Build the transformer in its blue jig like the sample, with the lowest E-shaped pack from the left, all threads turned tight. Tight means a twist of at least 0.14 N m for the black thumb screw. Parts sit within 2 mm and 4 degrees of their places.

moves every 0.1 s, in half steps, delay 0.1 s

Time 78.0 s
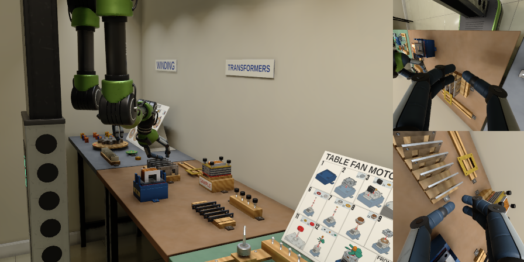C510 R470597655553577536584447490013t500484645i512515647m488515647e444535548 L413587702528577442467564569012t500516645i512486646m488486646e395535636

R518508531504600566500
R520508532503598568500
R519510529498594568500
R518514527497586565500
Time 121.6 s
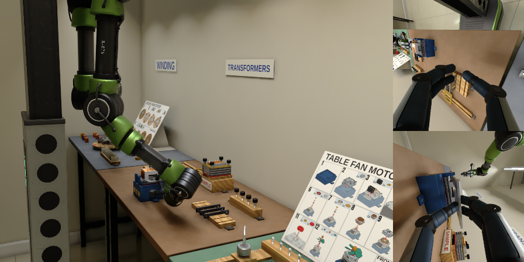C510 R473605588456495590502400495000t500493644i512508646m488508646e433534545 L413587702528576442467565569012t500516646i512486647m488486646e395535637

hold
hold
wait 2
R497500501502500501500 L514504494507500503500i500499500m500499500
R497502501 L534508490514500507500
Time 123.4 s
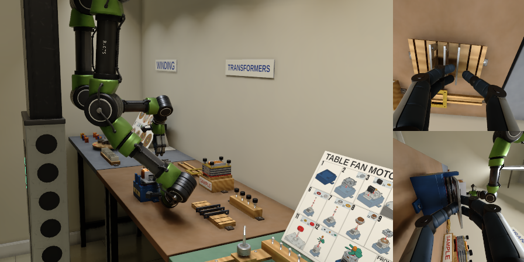C510 R469608595458491590504400491000t500493644i512508646m488508646e433534544 L462603692500600499457501590013t500516646i512485647m488485647e390535641

R489506519
R488506516
R492506512
R496504509
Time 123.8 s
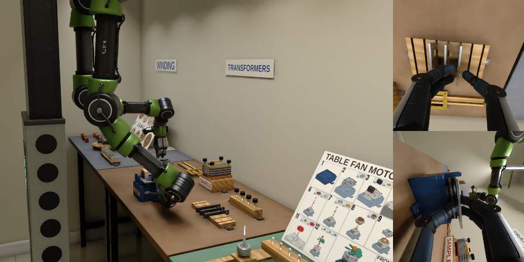C510 R468609598458490590504400491000t500493644i512508646m488508646e432534543 L462605692500600500457500590013t500516646i512485647m488485647e392535642

hold
R497502501
hold
hold
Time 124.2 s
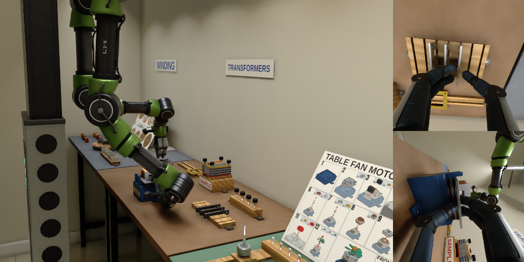C510 R467610599458490590504400491000t500493644i512508646m488508646e433534543 L462605692500600500457500590013t500516646i512485647m488485647e392535642

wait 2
Rt500520490i500480489m500479489 L497502501
R499500497t500507497i500493497m500492497 L497506501
Rt500499500i500501500m500501500 L496512500
R499500497498500499500t500498500i500502500m500502500 L496518500
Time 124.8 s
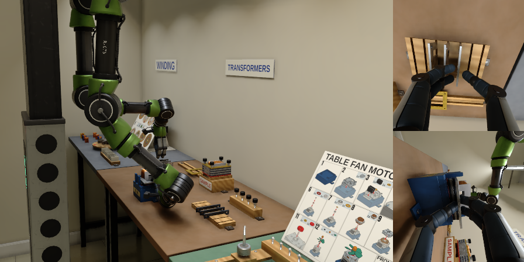C510 R467610599458490590504400491000t500492644i512509646m488509647e433534543 L462606692500600500457500590013t500516646i512485647m488485647e392535642

R502498492493500497500t500497500i500503500m500503500 L496524500501500498500
R506496483487498494500t500497499i500503499m500503499 L496528500
R510496474480498490500 L496526498
R513498468472498489500t500498500i500501500m500502500 L498522499t500495500i500505500m500504500
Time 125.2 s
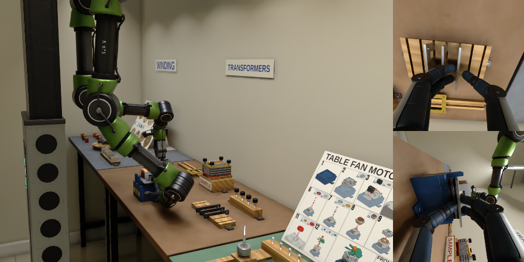C510 R468610598458494591502400494005t500489644i512512646m488512647e431534543 L462609692500600500457500590013t500516646i512485647m488485647e392535642

R512502470464498483500t500497501i500501501 L499516497t500494500i500506500m500505500
R509508478460498481500i500501501m500502500 Lt500494500i500506500m500505500
R503510490462498482500t500498501m500501500 Lt500494499i500505499m500504500
R499510502468500484500i500501500 Lt500499500i500501500m500504501
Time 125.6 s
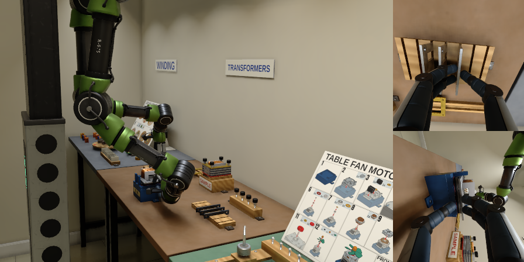C510 R470611593457514589494401513010t500486645i512514646m488514646e424533543 L462612692500600500457500590003t500511646i512490647m488490646e393535642

R495506511478500490500 Lt500493497i500505498m500503499
R492504516t500499500 Lt500481490i500514494m500512494
R490502517 L497496496t500470481i500523488m500521488
R490500517 L497486496t500468479i500526486m500524486
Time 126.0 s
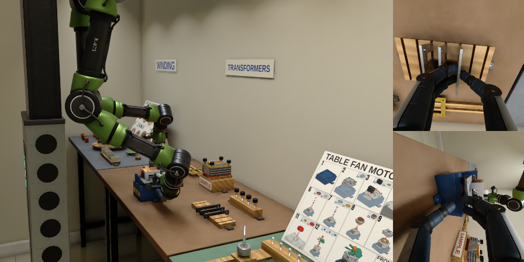C510 R470613594459530586487405527012t500485645i512514646m488514646e419532540 L462612692501600500456500590000t500509645i512492646m488492646e393535642

R490500517 L499464497i500526485
R490498517 L500440500t500470480m500524486
R490498517 L498418499
R490498515 L498406499
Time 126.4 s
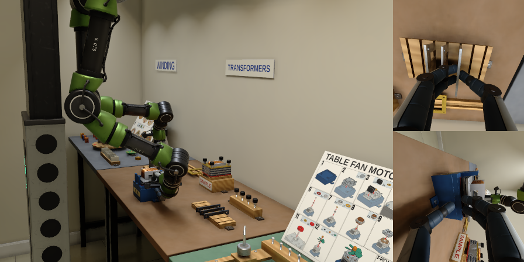C510 R468613597459531586487405528012t500484645i512514646m488514646e419532538 L462608692500600500457500590000t500507645i512492646m488492646e392535642

R492500512 L496414498
R494500508 L498430499
R496500505 L498458499
hold
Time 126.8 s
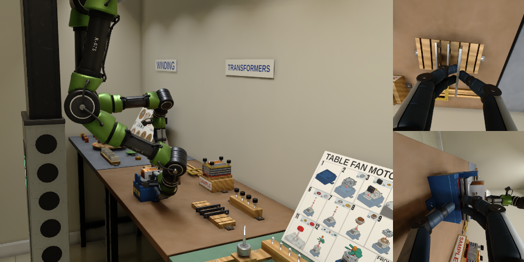C510 R467613600459531586487405528012t500484645i512514646m488514646e418531537 L462594692500600500457500590000t500507644i512492646m488492646e390535641

hold
hold
hold
R502496492 L493498488489500495500
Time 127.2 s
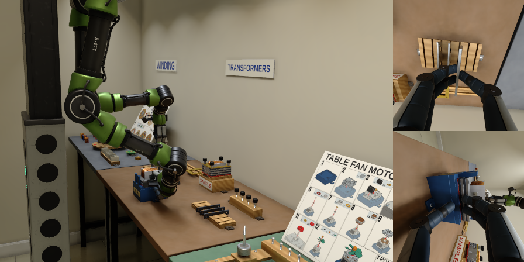C510 R467613600459531586487405528012t500484645i512514646m488514646e418531536 L462591692500600500457500590000t500507644i512492646m488492646e390535641

R505492485 L485498475475500488500
R515486469496496498500 L476498453451500477500
R524480458494490495500 L468502433432500467500t500471481m500525485
R540476453485476486500 L459508416415500459500
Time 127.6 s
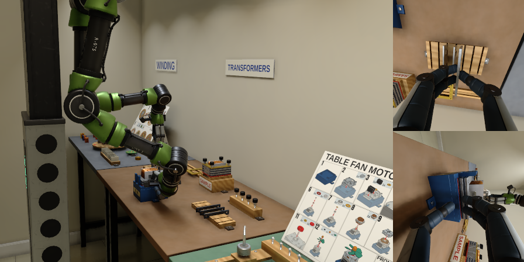C510 R468612598458531585487405528012t500484645i512514646m488514646e418531538 L460592688506599488457514589000t500507644i512492646m488492646e388535639

R556476449476458477500t500495500i500505500m500505500 L454516407405500454500
R571480450464438465500t500487500i500514500m500514500 L455522400401500452500
R582484450454424458500t500479500i500521500m500521500 L457526400398500449500
R587486453449416453500t500475500i500525500m500526500 L460528399398500449500
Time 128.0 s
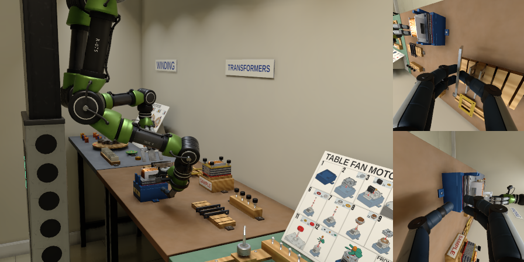C510 R476609589447546571470411535022t500479645i512519646m488519646e423533539 L453594672527576441466565568000t500507644i512492646m488492646e384533632

R588488456447412452500t500474500i500527500m500527500 L461530397400498450500
R585490457446412452500t500474500i500527500m500527500 L468534400411498455500
R583492456446412450500 L476536406425498462500
R580496454446412450500 L491536418449500473500
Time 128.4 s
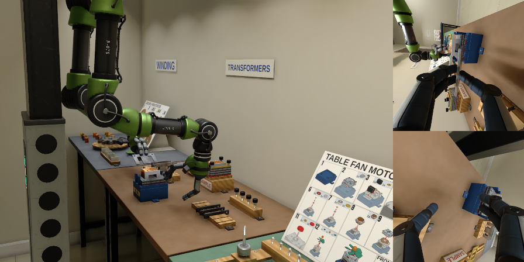C510 R490608580440576523431436533086t500448646i512551647m488551647e434534540 L447598654542522412490597520000t500507644i512492646m488492646e388534630

R578502453446412450500 L503532428469500485500
R578506453446412450500i500501500 L509524444486500493500
R576510452446412450500 L512516457t500472482
R574512451448412451500 L509508473
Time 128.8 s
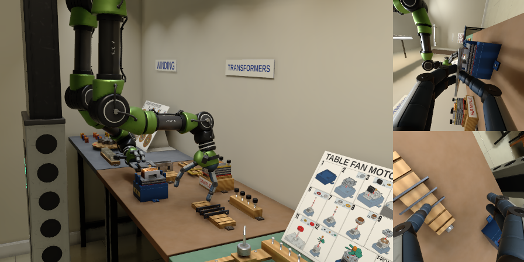C510 R504608572466590472406466506104t500439646i512560647m488560647e437535540 L447603642543495410502600496000t500507644i512492646m488492646e390534634

R570516452449414453500 L504502482
R558522457456426459500 L502500492
R548528465465440466500
R529530476477462478500
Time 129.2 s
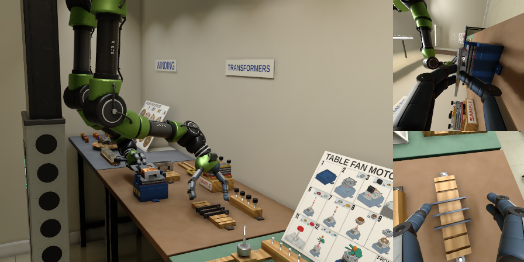C510 R519611562516577439408489462105t500438646i512561647m488560647e434534535 L449604638543495410502600495000t500507644i512492646m488492646e389534633

R514528485488478488500
R505520494
hold
hold
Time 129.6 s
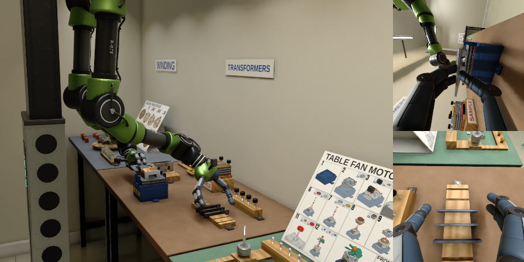C510 R522615560530571436413492450105t500438646i512561647m488560647e434534535 L449604638543495410502600495000t500507644i512492646m488492646e389534633

L498498499
hold
hold
Lt500472483i500527484m500526484
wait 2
R498502499 L498500499
R498506499 L499502497
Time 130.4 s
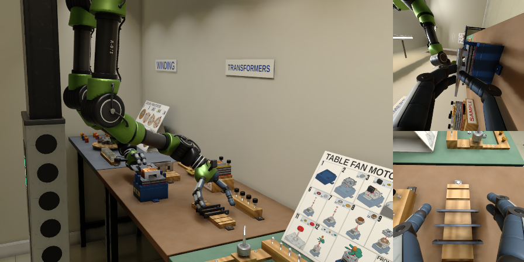C510 R522615560530571436413492451105t500438646i512561647m488560647e434534535 L449604638543495410502600495000t500507644i512492646m488492646e389534633

R500512500 L501506498498502499500
R500518500 L502508496
R500524500 L503510493498502499500
R498528499 L503508488498502499500
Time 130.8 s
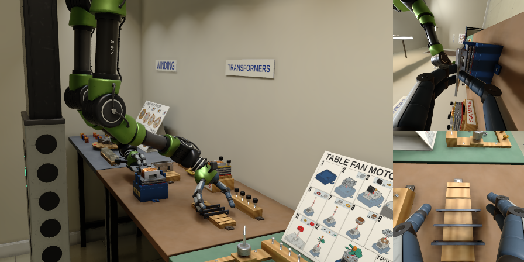C510 R522617560530571436413492451105t500438646i512561647m488560647e435534536 L449605638543494410502600495000t500507644i512492646m488492646e390534634

R498526499 L506506483
R498522499t500504500i500496500m500496500 L508504479
R498514499t500505500m500495500 L509502478
R498508499t500505500i500495500m500495500 L509500478
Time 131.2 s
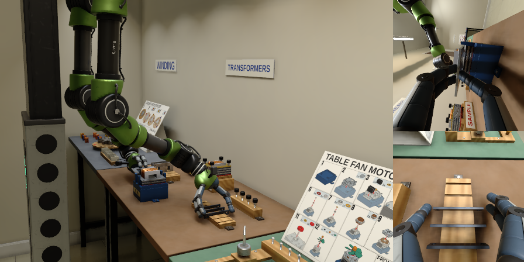C510 R522622560530571436413492451101t500440646i512559647m488559647e436534538 L450607635542493409502600494000t500507644i512492646m488492646e390534635

Rt500505500i500495500m500495500 L508500479
Rt500504500i500495500m500496500 L508500479t500473484
Rt500509501i500494501m500494501 L508502479
Rt500519500i500487501m500485501 L508504479
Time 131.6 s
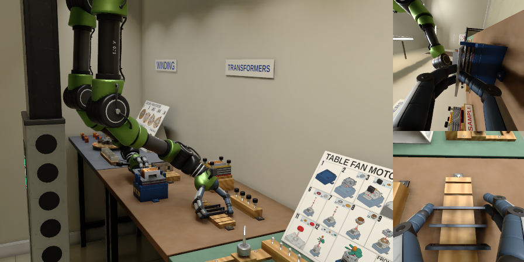C510 R522622560530571436413492451092t500445645i512553647m488555646e437535538 L452607632542494409502600494000t500507644i512492646m488492646e388534634

R498494499t500524499i500484500m500480500 L508506479
R498488499t500517500i500490500m500481501 L507508481
R497470501t500512499i500496499m500481500 L505506485
R494452504502500501500t500507500i500503500m500484501 L503504488
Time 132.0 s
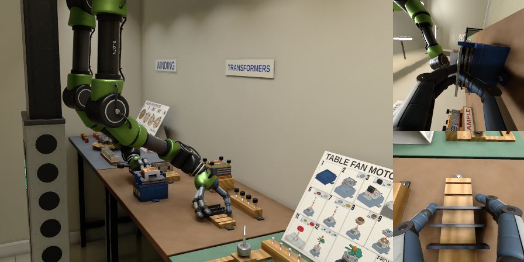C510 R522621560530571436413492451080t500451646i512539647m488558646e436534537 L454608629542493409502600494000t500507645i512492646m488492646e387534635

R477436516511500505500t500504500i500506500m500486501 L502502492
R455430529522500510500t500503500i500507500m500488500
R424438548536500517500t500502500i500506499m500489500
R400446565549500523500i500505500m500491501
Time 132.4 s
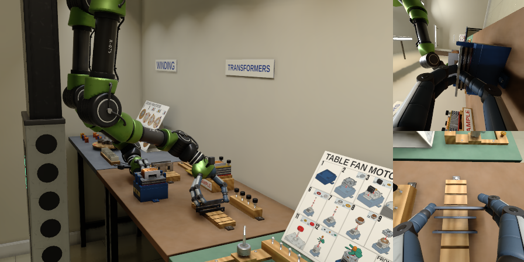C510 R518612564527577442414493450085t500448645i512545647m488556646e432534533 L454609628542493409503600494000t500507645i512492646m488492646e387534635

R383454577558500528500t500503501i500504500
R375458584561500530500m500493501
R372462585563500530500t500503501i500502500
R372464587565500531500t500503500
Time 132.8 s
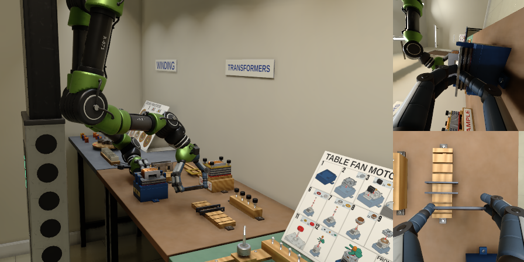C510 R499604577515594469415497448088t500447646i512549647m488555646e424530521 L454608628542493409503600494000t500507645i512492646m488492646e387534635

R372464585564500533500t500504500
R375468584562500532500t500507500i500498500m500490501
R388478575555500529500
R408494562546500524500t500506500m500491500 Li500527484m500526483
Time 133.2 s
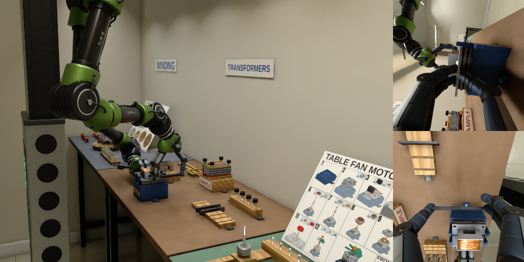C510 R478599592498600504415501447088t500447645i512549647m488555646e422525508 L454608628542493409503600494000t500507645i512492646m488492646e387534635

R435510542532502517500t500504500i500500499m500492500
R460522527520502510500i500501500m500493500
R481522513511500505500t500503500i500502500
R492518507
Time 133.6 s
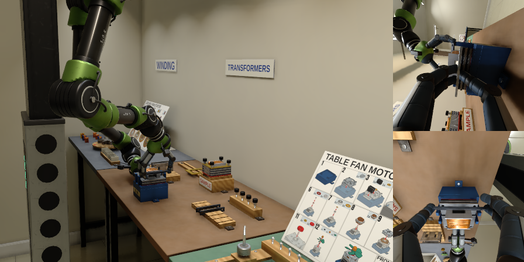C510 R467600599490597522415503448088t500447645i512549647m488555646e424523502 L454608627542493409503600494000t500507645i512493646m488493645e387534635

Rm500494501
Ri500501500
Rt500503501
Ri500501500
hold
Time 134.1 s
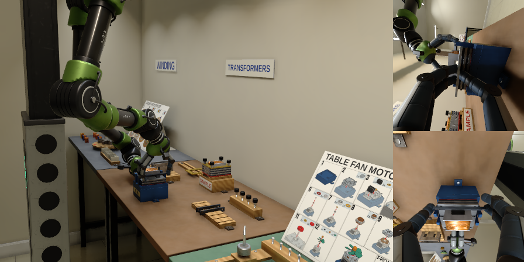C510 R467602600489597523415503448089t500446646i512550647m488555646e424523502 L454608628542493409503600494000t500507645i512493646m488493645e387534635

Rt500504500m500493500
Rt500507500i500497500m500490501
Rt500509500i500496500m500489501
Rt500508500i500497500m500491501
Rt500505500i500499500m500492500
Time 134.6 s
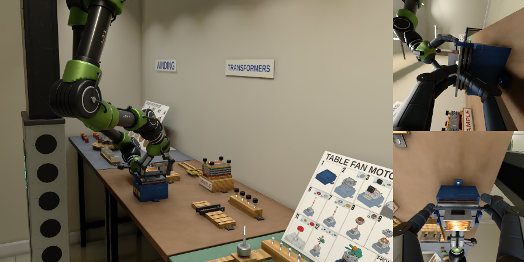C510 R467602600489597523415503448087t500447645i512548647m488555646e424523502 L454608628542493409503600494000t500507645i512493646m488493645e387534635

R499500502t500503500i500502500m500493500 Lt500486493i500515493m500514493
R497502505 L499500502t500499500i500501500m500501500
R496506509i500503500 Lt500501500i500499500m500499500
R493510514t500503501m500494501 Lt500502500i500497500m500497500
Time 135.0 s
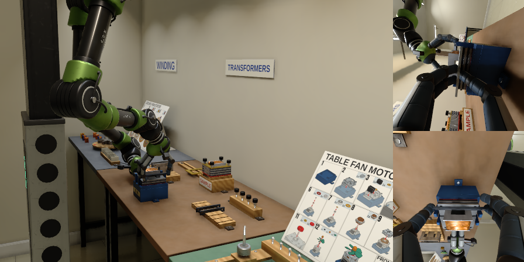C510 R467602600489597523415503448088t500447645i512548647m488555646e425523503 L454608628542493409503600494000t500509645i512492647m488492646e387534635

R493512519 L497500505502500501500t500503499i500497499m500497499
R493514519 L493498510505500503500t500503499i500497499m500497499
R495514515t500503500 L489498519513498506500t500503500i500497500m500498500
R496514509t500506500i500498500m500491501 L484498528521498508500t500503501
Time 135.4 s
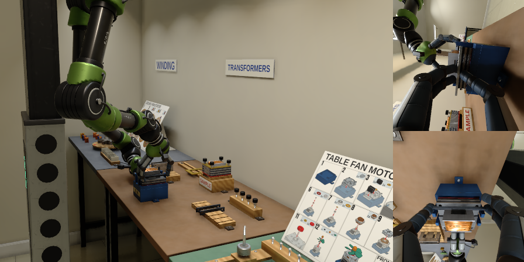C510 R466604603489597523415503448089t500446646i512550647m488555646e428525504 L454609628542495409502600495006t500512645i512489646m488489645e387534635

R496514505t500507500i500497500m500490501 L483500530528498511500i500498501m500498501
R496510503i500498500m500491500 L485504526535498515500
Rt500505500m500492500 L492510516538498518500t500501500i500499500
R499504502t500504500i500501500m500493500 L496512503536500517500
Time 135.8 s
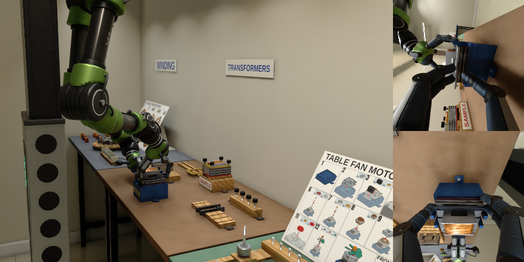C510 R465607604489597523415503448087t500447645i512548647m488555646e429526505 L451609633543513411495599512011t500515645i512486647m488486646e382533628

Rt500503500i500502500 L503510493529500514500t500501500
Rm500494501 L507506486518500509500
L509502482
Ri500501500 L509500482
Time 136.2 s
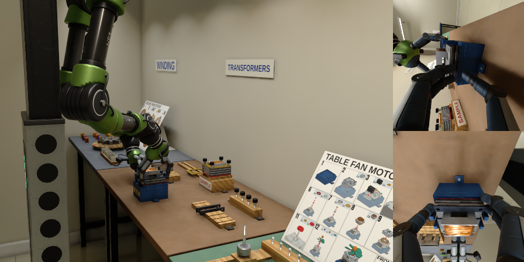C510 R465607604489597523415503448088t500446645i512549647m488555646e429526505 L451611633541530414487596527012t500515645i512486646m488486646e377532627

Rt500503501 L507500481
Ri500501500 L507500481
L506500483
L508500484
